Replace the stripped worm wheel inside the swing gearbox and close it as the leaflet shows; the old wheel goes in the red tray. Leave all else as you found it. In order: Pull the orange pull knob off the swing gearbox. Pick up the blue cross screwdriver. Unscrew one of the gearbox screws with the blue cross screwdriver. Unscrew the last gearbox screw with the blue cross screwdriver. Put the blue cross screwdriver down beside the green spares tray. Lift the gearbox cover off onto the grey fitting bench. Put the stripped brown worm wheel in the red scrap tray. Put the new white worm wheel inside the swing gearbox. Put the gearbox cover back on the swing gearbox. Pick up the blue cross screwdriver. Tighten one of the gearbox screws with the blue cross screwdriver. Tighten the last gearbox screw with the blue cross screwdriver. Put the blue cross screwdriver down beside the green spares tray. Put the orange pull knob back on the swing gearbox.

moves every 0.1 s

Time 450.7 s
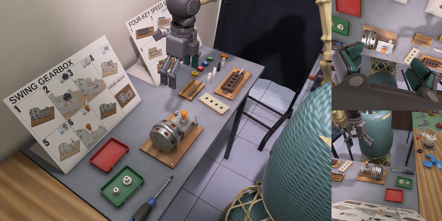C546 R508622409499600500558500581112e610538468

R500500500500500500488
R501501499500494500500
R502504497500484500468
R503508496500473500500e490514518
R503511495500465500478e487520523
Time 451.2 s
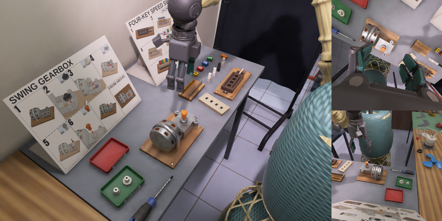C546 R509624408499600500531500595077e608542472

R504513495500461500500e485522524
R504514494500460499474e485523523
R504516494500460499500e484524522
R504518494500460500500e484525521
R504521495499461500500e483525520
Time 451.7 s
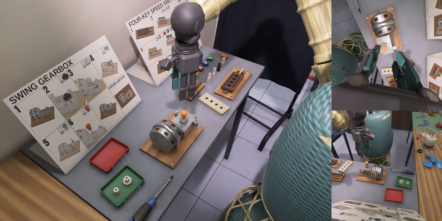C546 R512633405499600500456500590043e599554484

R505526494499462499500e482526519
R503528495500468500500e483524515
R502528496500479500500e486519511
R502519498500489500500
R501509499
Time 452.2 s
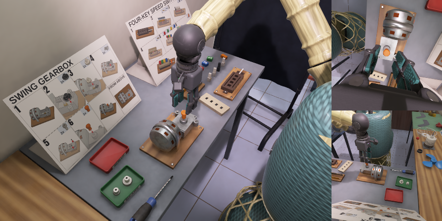C546 R513646403500600500422500563043e591565491

hold
hold
R500501500
R500510500
R500519500
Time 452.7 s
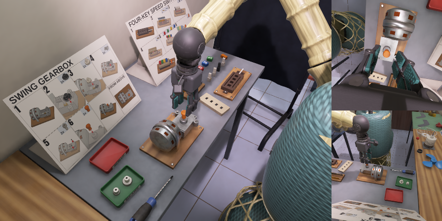C546 R513649403500600500422500563043e591566491

R500522500e493509503
R500520500
R500512500
hold
hold
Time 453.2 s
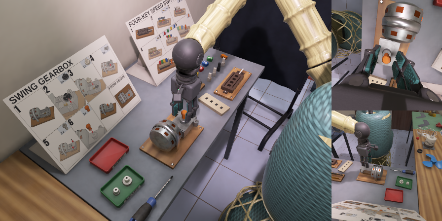C546 R513656403500600500422500563043e588569492

R500499500500500500460
R500500500500500500460
R500500500500500500462
R500500500
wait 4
R500493500
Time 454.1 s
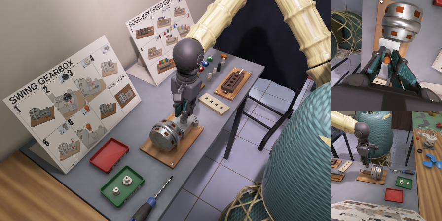C546 R513656403500600500422500563018e588568492

R500486500
R500483500
R500485501e505498502
R505488508
R512493517
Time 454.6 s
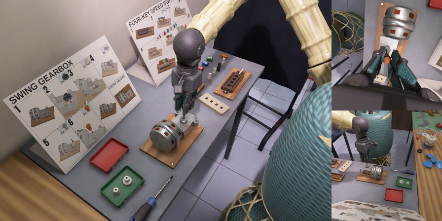C546 R514648405500600500422500563018e592567493

R518505526e524507521
R521518533e526515527
R521530533e523518526
R519536528e518518522
R515540520e509518518
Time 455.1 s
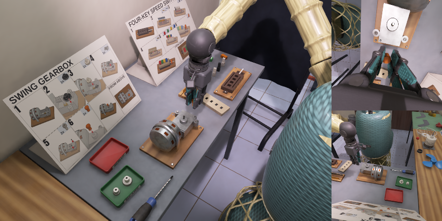C546 R524659421500600500422500563018e605574506

R510542514e501518514
R505536508e496514508
R503528503e494511504
R501519501500500500500
R500514500
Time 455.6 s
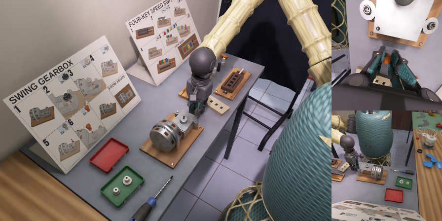C546 R527677425500600500422500563018e603582510

R500507500
hold
hold
R500500499500500500520
hold
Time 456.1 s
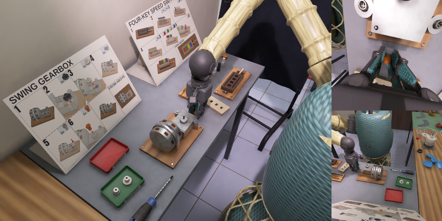C546 R527679425500600500423500563021e602582510

R500500500
hold
hold
hold
R500492499
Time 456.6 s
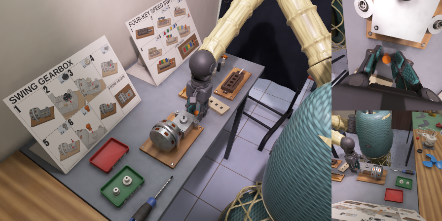C546 R527679425500600500422500563038e602582510

R500484500
R500479500e507494499
R499477499e507494499
R497468495e506488494
R495459489e504483490
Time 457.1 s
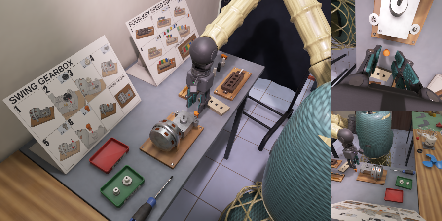C546 R526664424500600500422500563038e606578509

R489457478e493479482
R484461468500499500504e481478475
R479470458e471480470
R477479453500499500500e465483466
R476486450e461486463
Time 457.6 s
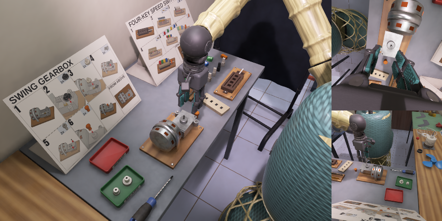C546 R517647403500600500422500562042e595566495

R476491449500499500505e460489462
R476497449e460492461
R475501448499499500500e461495460
R475504448499498500500e462498459
R475506449500498501504e463501459
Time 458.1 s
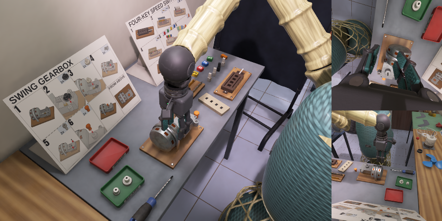C546 R503646375501600500420500560050e574562472

R476509449e465503458
R476511449e466505457
R476514450499499501500e467508457
R477517451e469510457
R477520452499499501500e470513456
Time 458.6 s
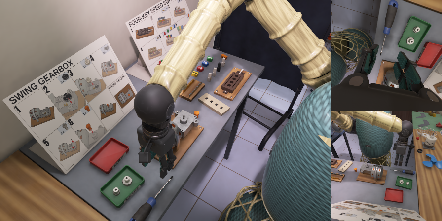C546 R491653347501600500419500559051e555565447

R478523453e471516457
R479529456500499501500e472519459
R482533462500499501500
R487531474
R493526486499499501500
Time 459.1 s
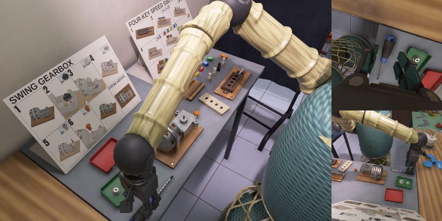C546 R481669327501600501418500557051e541575426

R497515496
hold
R501500500
hold
R500502500
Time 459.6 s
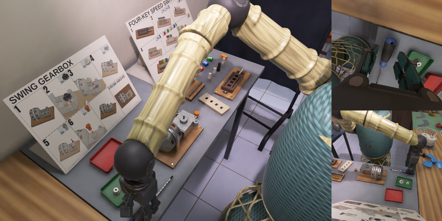C546 R481671327500600500418500557051e540576425

R500510500500501500500
R500519500e494509499
R500523501e493511499
R500521501500501500500e495508499
R501512500
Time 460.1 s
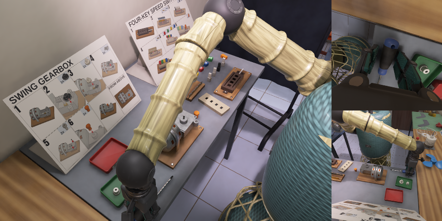C546 R481681327500600500419500558051e537580424

hold
hold
R500499501500500500460
R500500500500500500460
R500500500500500500460
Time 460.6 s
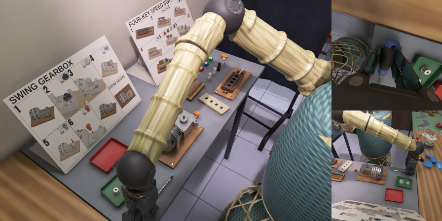C546 R481681327500600500419500558033e537580424

R500500500500500500463
hold
hold
R500490500
R500479501
R500466507499503501500e511485511
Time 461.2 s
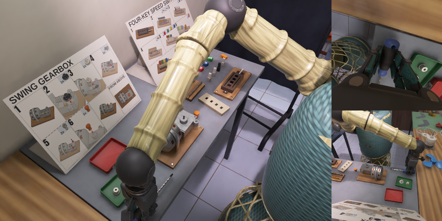C546 R481677327500600500419500558032e539578424

R500458515498507502500e517481520
R499454526496512503500e524476530
R499455534494516505500e530473536
R499458540494519506500e535472539
R499462544494521507500e538473537
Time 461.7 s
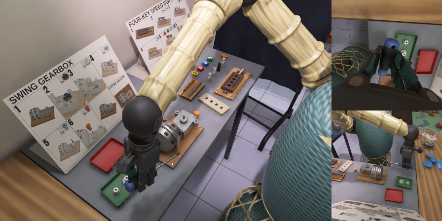C546 R481653342491599492436500577032e553565441

R498464547495522508500e542472534
R499467549496522509500e544472530
R499470550496523509500
R499472551497524510500
R498474553498524511500e549472511
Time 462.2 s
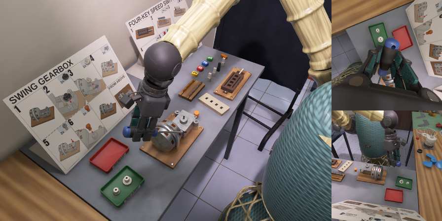C546 R480636370469595492475500597032e578549457

R498476554499525511500e548473505
R498480557501526511500e547472495
R499483557502527512500e544472486
R500489557503527512500e538472476
R499497558505527512500e530474466
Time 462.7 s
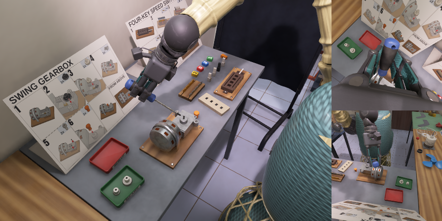C546 R479626401449585512524501597032e603534454

R499511555506526511500e517479458
R500523549506523509500e501488466
R500533533505515506500e486499482
R499539518503508503500e479504487
R499533506502504501500e481504487
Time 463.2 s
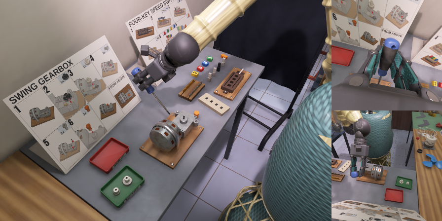C546 R478640423446576536555501583032e602530441

R500521500
R501510499
R501504500
hold
hold
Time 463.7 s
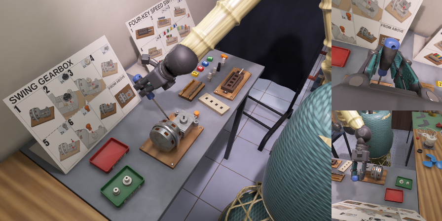C546 R478645423446576537556500583032e599531438

R503500497
R506500495
R507499494
R508498494499500499500
R511493493495500494500
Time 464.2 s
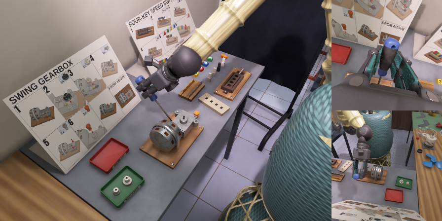C546 R481645421446576537556500583032e601530437

R514487490492500489500
R519484487489500484500e506512546
R521484485487500482500e503517550
R521487485487500482500e499517542
R522489484488500482500e496517535
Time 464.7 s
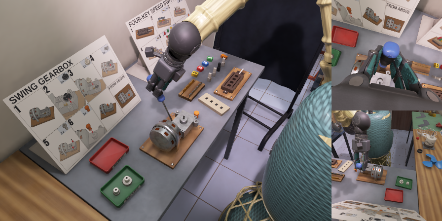C546 R491637414468592521556500583031e604535457

R522491484488500482500e494517529
R522494484488500482500e492517525
R522496485488500483500e491516522
R519497486489500485500e490514519
R510499492493500490500e491511512
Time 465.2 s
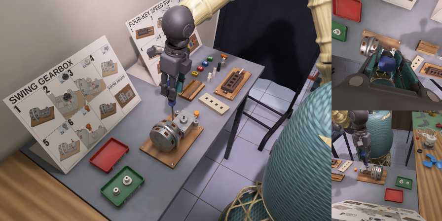C546 R503634406497600502556500583032e601542468

R500500500e494507506
R497500502e496504503
Re498501501
R500500500
hold
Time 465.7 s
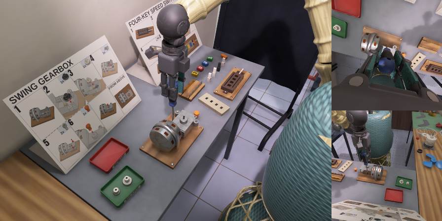C546 R503634406501600499556500583032e599544470

R500498500
R500490500
R500481500500502500500e507496498
R502479503500514500500e512491493
R503481506500526500500e517485486
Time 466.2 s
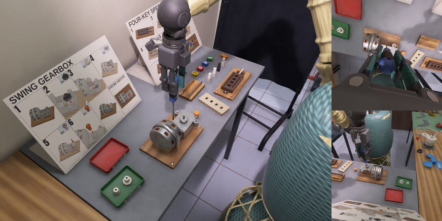C546 R503627407500600499564500577031e603542468

R504485507501533500500e519481480
R505489508501537500500e519481477
R505492509501539500500e519481475
R505494509501538500500e518482473
R505496508501538500500e516483472
